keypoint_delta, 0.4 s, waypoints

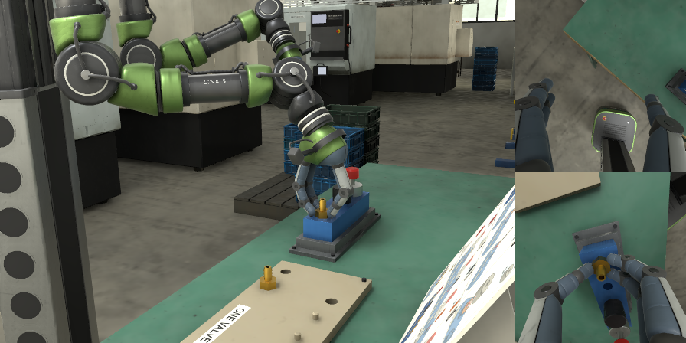R 111 319 905, 1 100 0, -77 1 64, 17, tips 0 -17 144, 12 18 145, -12 16 146. L 122 178 1344, 37 93 7, 9 4 -99, 126, tips 0 75 145, 12 -74 147, -12 -74 147. Base. Camera 397, -1 26 97, 100 3 0

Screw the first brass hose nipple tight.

R499499499478499502521499496t500518492i500486495m500486494 L499500500501500500501500500 B500500500
